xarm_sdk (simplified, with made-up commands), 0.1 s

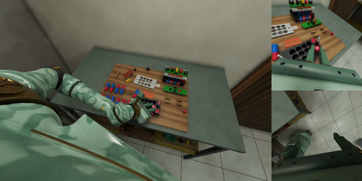R 355 -434 145, 0 0 -100, 0 -100 0, 110. L 389 110 78, 74 -38 -56, -46 -89 0, 17. Base. Head 32 55. Camera 119 39 608, 49 31 -82, 54 -84 0
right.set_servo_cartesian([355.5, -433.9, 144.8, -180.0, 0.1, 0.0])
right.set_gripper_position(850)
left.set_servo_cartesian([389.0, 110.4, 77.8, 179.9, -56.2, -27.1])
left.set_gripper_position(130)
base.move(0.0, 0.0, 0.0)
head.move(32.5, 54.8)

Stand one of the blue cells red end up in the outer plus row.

right.set_servo_cartesian([355.6, -434.1, 144.6, -180.0, 0.0, 0.0])
left.set_servo_cartesian([389.3, 110.4, 78.4, 179.4, -56.6, -26.8])
left.set_gripper_position(207)
base.move(0.0, 0.1, 0.0)
